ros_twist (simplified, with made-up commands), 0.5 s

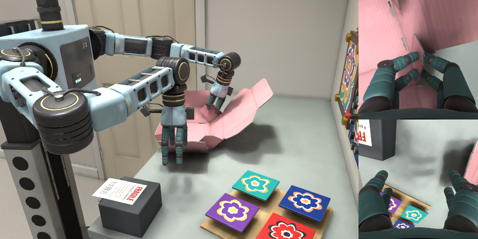R 439 -175 124, -1 -8 -100, 1 100 -8, 105, tips 19 -61 132, 19 60 132, -19 60 132, -19 -61 132. L 538 276 67, -28 21 -94, 33 94 11, 0, tips 19 8 128, 19 -5 128, -19 -7 128, -19 7 129. Base. Camera 549 -852 517, -13 91 -40, 99 12 -5

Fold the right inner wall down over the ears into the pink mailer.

right_twist: {linear: {x: 0.002, y: 0.080, z: -0.014}, angular: {x: 0.18, y: -0.01, z: 0.00}}
right_gripper: {position: 0.095}
right_thumb: {thumb_x: 0.000, thumb_y: 0.015, thumb_z: -0.002}
right_index: {index_x: 0.000, index_y: -0.011, index_z: -0.003}
right_middle: {middle_x: 0.000, middle_y: -0.011, middle_z: -0.003}
right_ring: {ring_x: 0.000, ring_y: 0.010, ring_z: -0.003}
left_twist: {linear: {x: 0.000, y: 0.000, z: 0.000}, angular: {x: 0.00, y: 0.00, z: 0.00}}
left_gripper: {position: 0.000}
left_thumb: {thumb_x: 0.000, thumb_y: 0.000, thumb_z: 0.000}
left_index: {index_x: 0.000, index_y: 0.000, index_z: 0.000}
left_middle: {middle_x: 0.000, middle_y: 0.000, middle_z: 0.000}
left_ring: {ring_x: 0.000, ring_y: 0.000, ring_z: 0.000}
cmd_vel: {linear: {x: 0.000, y: 0.000}, angular: {z: 0.000}}
